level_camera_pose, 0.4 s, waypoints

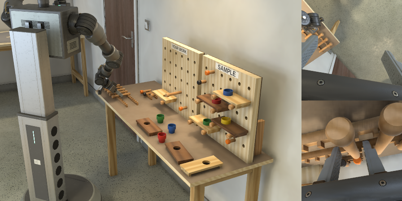R -232 1041 2675, 65 69 31, -43 0 90, 38. L -589 488 2602, 0 100 0, -93 0 38, 110. Base. Camera 1076, 0 38 93, 100 1 0
R442760919565569531457500590038 L353622901500600500407500538110 B500500500

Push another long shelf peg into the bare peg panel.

R445763920565569531456500590000 L353622900
